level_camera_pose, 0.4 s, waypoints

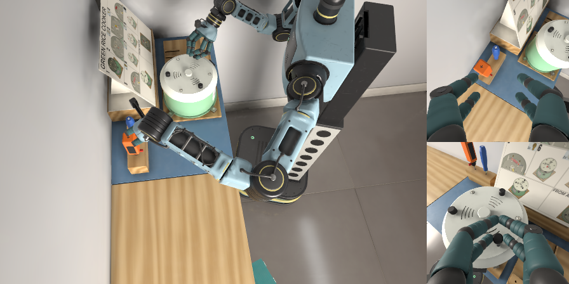R -61 977 856, -55 67 -50, -67 0 74, 0, tips 19 -5 130, 19 8 131, -19 16 131, -19 -16 131. L -195 870 457, -30 87 40, 79 0 61, 63, tips 19 39 131, 19 -40 131, -19 -39 131, -19 40 131. Base. Camera 1971, 2 90 43, 100 -2 0
R485744464445567450433500574000t500500500i500500500m500500500r500500500 L451718364470587540579500561063t500500500i500500500m500500500r500500500 B500500500

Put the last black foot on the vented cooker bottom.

R486747465446568450432500573000t500503499i500496498m500495498r500505498 L451718364470587540579500561062
